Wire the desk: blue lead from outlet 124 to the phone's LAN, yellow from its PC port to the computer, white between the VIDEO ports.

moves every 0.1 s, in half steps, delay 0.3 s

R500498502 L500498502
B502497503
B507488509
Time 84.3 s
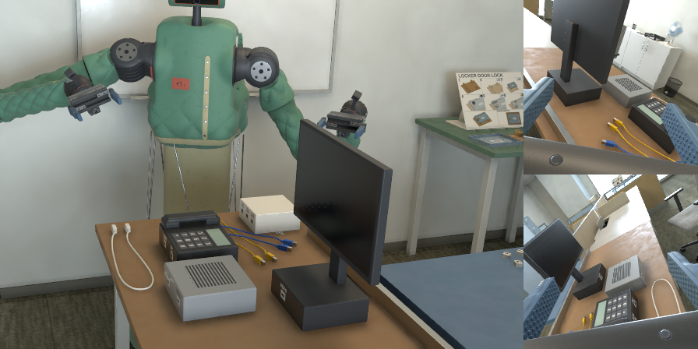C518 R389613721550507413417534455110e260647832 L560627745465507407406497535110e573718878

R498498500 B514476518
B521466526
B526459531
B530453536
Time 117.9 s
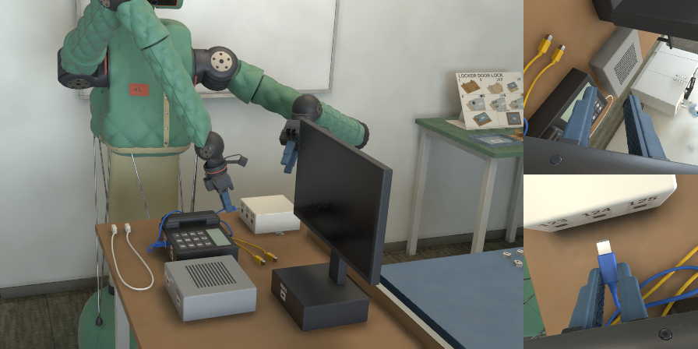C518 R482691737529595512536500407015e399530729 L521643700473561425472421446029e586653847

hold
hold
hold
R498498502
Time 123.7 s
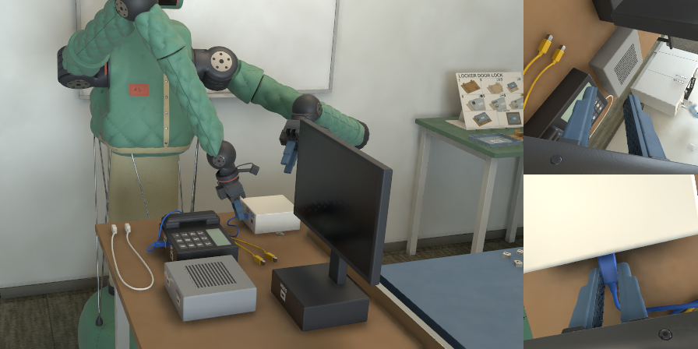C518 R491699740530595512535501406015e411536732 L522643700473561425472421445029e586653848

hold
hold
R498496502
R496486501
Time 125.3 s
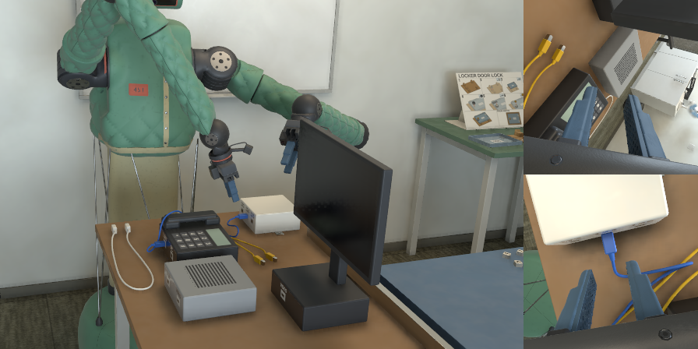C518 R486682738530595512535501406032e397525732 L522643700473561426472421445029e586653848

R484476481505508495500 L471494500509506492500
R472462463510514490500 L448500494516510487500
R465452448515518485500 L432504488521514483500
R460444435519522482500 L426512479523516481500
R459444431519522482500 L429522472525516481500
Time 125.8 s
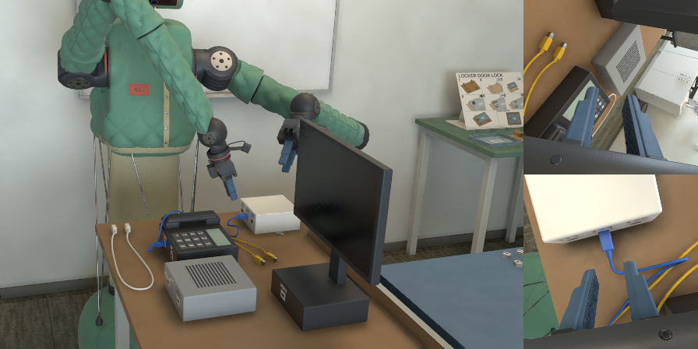C518 R484680736531594512533502406025e392525729 L519643700473564428468424444026e586653844

R463444430519522484500 L436532466525516481500
R468446433521522483500e373564449 L446538464523518483500
R469444431521522483500e374572455 L457546462525518483500
R469448431521520483500e384578461 L465550460525518481500
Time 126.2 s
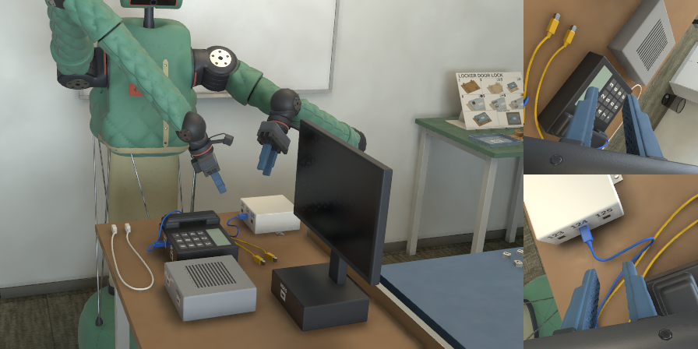C518 R476669723545587518519510402025e362530716 L504647696476578443452439437026e580656822

R471450428521520483500 L475556460525520481500
R472452432521518485500 L488560462523518483500
R476452433523518485500 L505564464523518483500
R481454439523518485500 L518566470523518483500
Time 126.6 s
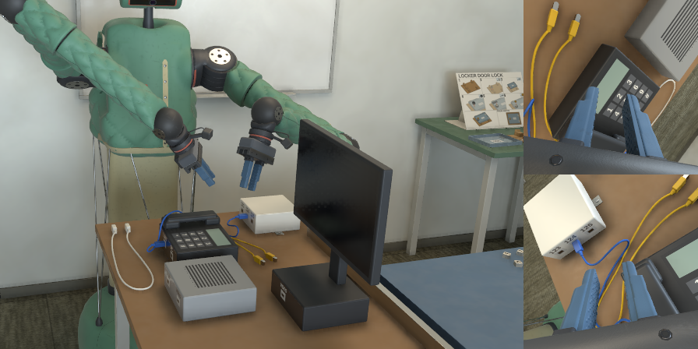C518 R469658707558578523505524403025e334541709 L495657687481590461436458435026e572657803

R484456440521518485500 L531568473525518483500
R484456444521516485500 L542570475523518485500
R489464455520514486500 L545560482520516488500
R493472467514510489500 L541548491516512489500
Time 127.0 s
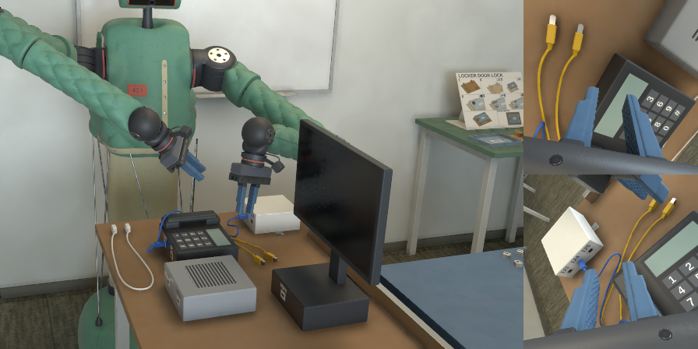C518 R464648692570567526495541409025e315554706 L495672679489597480423479439026e565656791

R496480480509506494500 L532530495511508492500
R498486490505504497500 L520516498505504497500
R500492498504502497500 L510506500502502498500
hold
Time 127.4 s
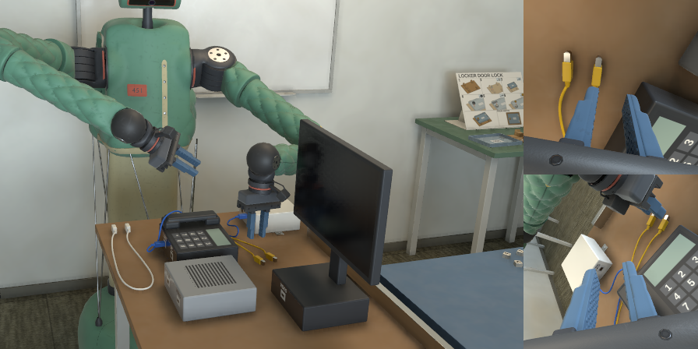C518 R462641682579556527490554416025e305564705 L504686674498600497415497448026e562655786

hold
R498496500
hold
L497500505495498497500
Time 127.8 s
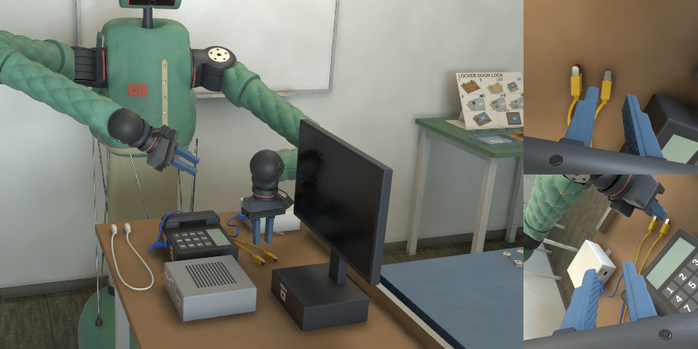C518 R461639680580554527490556418025e304566705 L507689674500600500414500450026e562655786

L497504507493496493500
L496510509486494491500
L496516509481490486500
L498520509481490486500
L499522504481490488500
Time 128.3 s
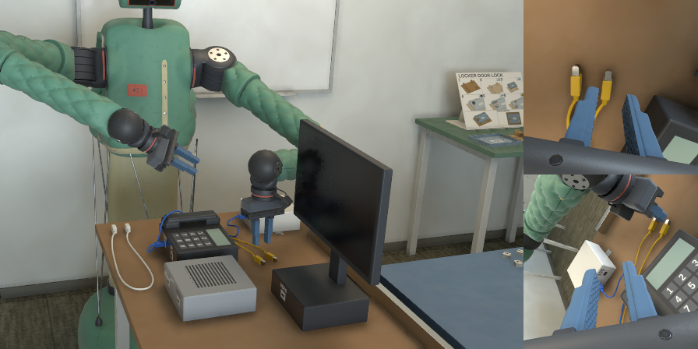C518 R461639680580554527490556418025e304566705 L507690674502600497414500448026e563655787

L502526500483492487500
L504524497485494489500
L503520495488494492500
L503518495491496496500
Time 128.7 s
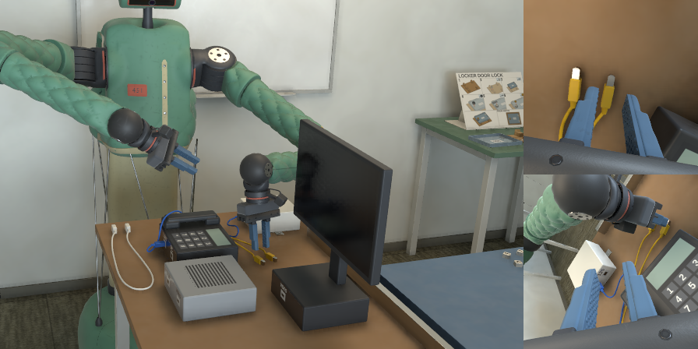C518 R461639680580554527490556418025e304566705 L507695675512598483419500442026e565658792

L502512498493498495500
L502506500495498497500
L500500500
hold
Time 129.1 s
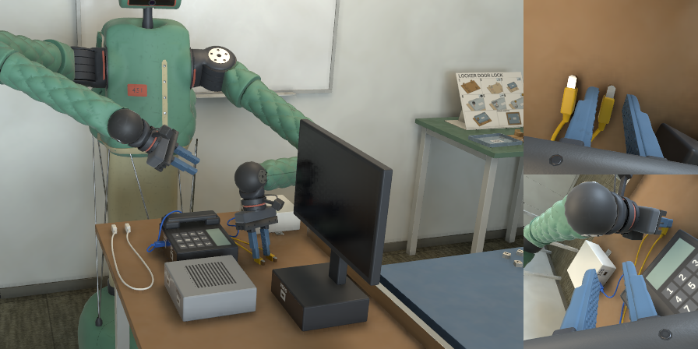C518 R461639680580554527490556418025e304566705 L508700674519595475421500439026e565660794

L498496500500500500474
hold
hold
hold
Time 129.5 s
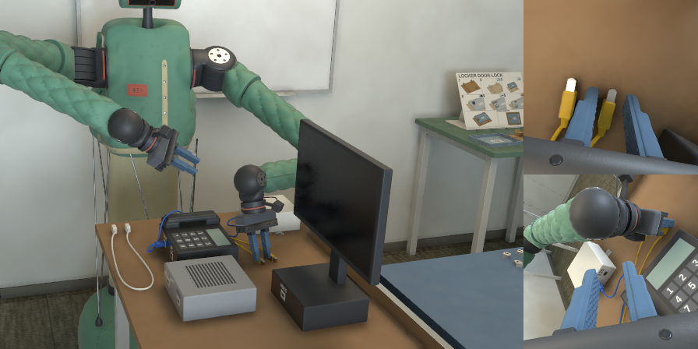C518 R461639680580554527490556418025e304566705 L508701674521594474422500438026e565661795

hold
hold
L494488501496498501500
R498498502 L486478501493496504500
R499498504 L478462501488492509500
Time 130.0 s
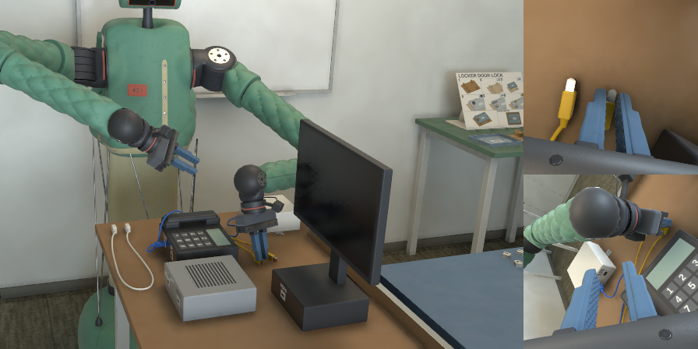C518 R461639680580554527490556418025e304566705 L508701674520594474422500438011e565661795

R501498504 L468446503484488513500
R501498504500500498500 L462432504479486517500
R501498504 L460426506477486517500
R501498504 L464426512475484519500
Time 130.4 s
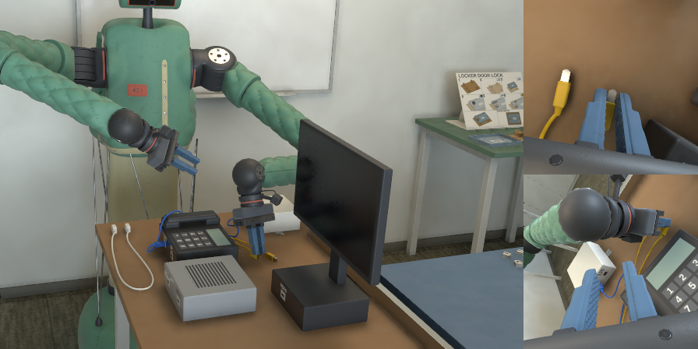C518 R462639680580554527490556418025e304566705 L505696674517593468425491435011e565661795

L466424515476484521500
R501500504500500498500 L469428517476484521500
R503500504 L471432518476486521500e503508514
L473434520476486521500e503508516
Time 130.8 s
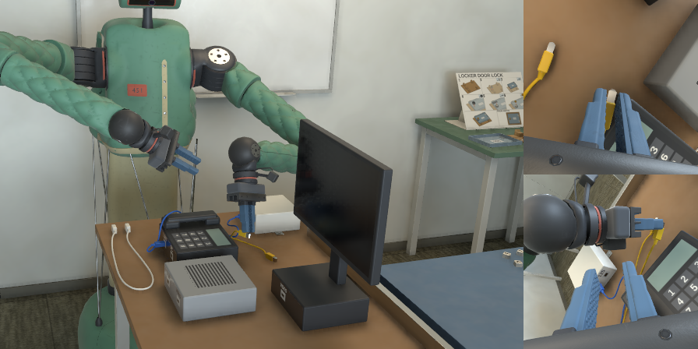C518 R462640680580553527490556418025e305567704 L497680675509588454436470430011e566662798

R501498504502498498500 L473434520476486521500
R501498504 L473438520476486521500
R503498504 L473440520476486523500
R503496504 L473444518476486523500
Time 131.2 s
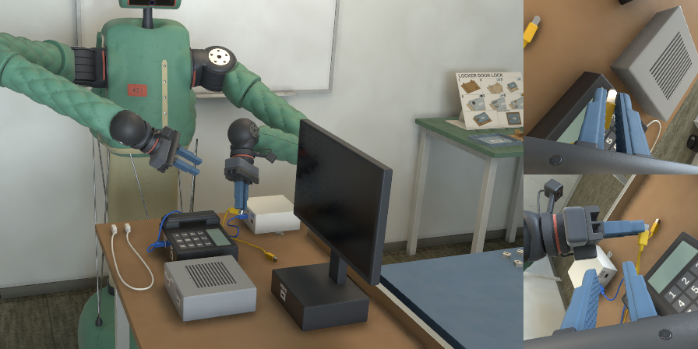C518 R463640681581552527491556418025e305568704 L491666679501579439450448431011e568663802

R503498504500500498500 L475448515478488521500
R501498504 L476460511481490518500
L476468505483490516500
R498498502 L480478502488494511500e487518499
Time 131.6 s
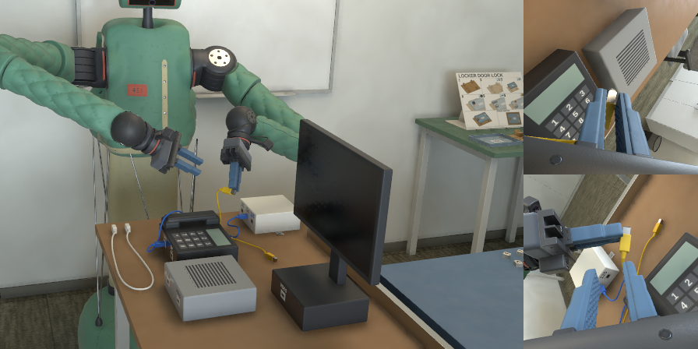C518 R464640681581551528492557418025e305570703 L486653683496567426468429437011e567668806

L488486500491498508500e491510498
R500498502 L494492501e494508499
Le493506497
hold
